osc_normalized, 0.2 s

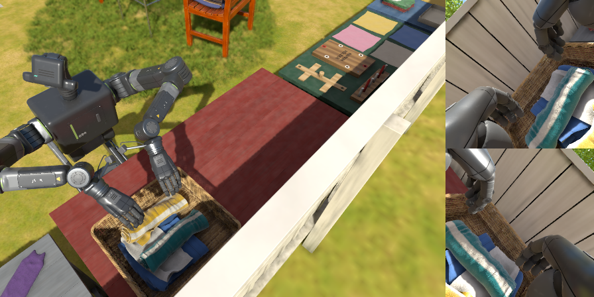R 608 -131 1005, 21 0 -98, 93 32 19, 52, tips 15 13 125, 21 80 125, 4 81 125, -12 81 122, -28 83 109. L 601 26 1001, 21 0 -98, -92 35 -19, 52, tips 15 -13 124, 21 -81 126, 4 -80 125, -12 -81 122, -27 -83 109. Base. Camera 1122 -253 1951, -41 46 -79, 73 68 2

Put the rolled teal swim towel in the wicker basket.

[-0.003, 0.002, 0.001, 0.000, 0.000, 0.000, -0.09, 0.000, 0.000, 0.000, 0.000, 0.000, 0.000, 0.000, 0.000, 0.000, 0.000, 0.000, 0.000, 0.000, 0.000, 0.000, -0.003, 0.002, 0.001, 0.000, 0.000, 0.000, -0.08, 0.000, 0.000, 0.000, 0.000, 0.000, 0.000, 0.000, 0.000, 0.000, 0.000, 0.000, 0.000, 0.000, 0.000, 0.000, -0.354, 0.004, -0.003]
